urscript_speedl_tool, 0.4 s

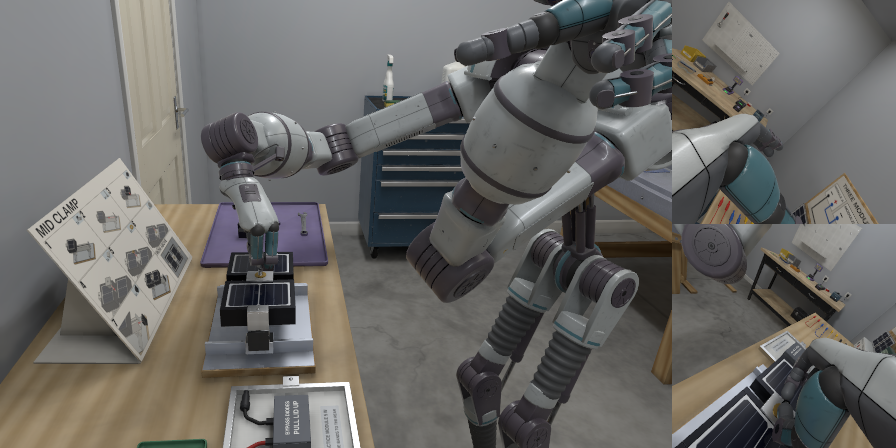R -128 462 868, 1 100 0, 39 0 -92, 0, tips 24 42 134, 28 70 136, 9 55 82. L 157 34 423, -87 24 -43, -44 1 90, 119, tips 21 14 152, 30 -130 154, 6 -130 154. Base. Camera 612, 1 39 92, 100 -3 0

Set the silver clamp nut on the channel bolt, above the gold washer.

speedl(in_tool([-0.002, 0.001, 0.005, 0.00, 0.00, 0.00]), a=5) # right
rq_move(255) # right
set_thumb([0.000, 0.000, 0.000]) # right
set_index([0.000, 0.000, 0.000]) # right
set_middle([0.000, 0.000, 0.000]) # right
speedl(in_tool([0.000, 0.000, 0.000, 0.00, 0.00, 0.00]), a=5) # left
rq_move(0) # left
set_thumb([0.000, 0.000, 0.000]) # left
set_index([0.000, 0.000, 0.000]) # left
set_middle([0.000, 0.000, 0.000]) # left
set_base([0.000, 0.000, 0.000])
